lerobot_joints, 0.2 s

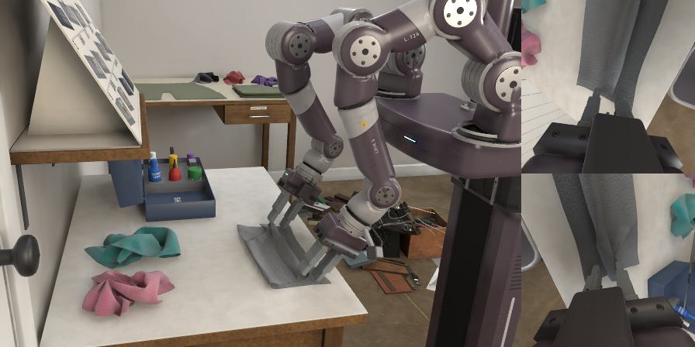R joints -12 69 20 125 1 -68 -80, 368 -125 30, 55 11 -83, 83 -1 55, 28. L joints -13 43 60 98 -1 -55 -73, 363 117 28, 54 -13 -83, -84 -10 -53, 29. Torso joints 790. Base. Camera 694 976 574, -23 -91 -35, -97 23 3
{"right_j1.pos": -12.2, "right_j2.pos": 68.6, "right_j3.pos": 20.1, "right_j4.pos": 124.7, "right_j5.pos": 0.7, "right_j6.pos": -67.6, "right_j7.pos": -79.8, "right_grip.pos": 30, "left_j1.pos": -13.1, "left_j2.pos": 42.9, "left_j3.pos": 60.5, "left_j4.pos": 98.2, "left_j5.pos": -0.5, "left_j6.pos": -55.1, "left_j7.pos": -73.2, "left_grip.pos": 31, "t1.pos": 790.2, "forward.pos": 0.0, "left.pos": 0.0, "turn_left.pos": 0.0}

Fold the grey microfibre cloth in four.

{"right_j1.pos": -12.2, "right_j2.pos": 67.4, "right_j3.pos": 19.8, "right_j4.pos": 126.1, "right_j5.pos": -0.1, "right_j6.pos": -64.1, "right_j7.pos": -79.6, "right_grip.pos": 30, "left_j1.pos": -13.7, "left_j2.pos": 41.8, "left_j3.pos": 59.8, "left_j4.pos": 100.0, "left_j5.pos": -0.7, "left_j6.pos": -51.7, "left_j7.pos": -72.3, "left_grip.pos": 31, "t1.pos": 790.2, "forward.pos": 0.1, "left.pos": 0.0, "turn_left.pos": 0.0}
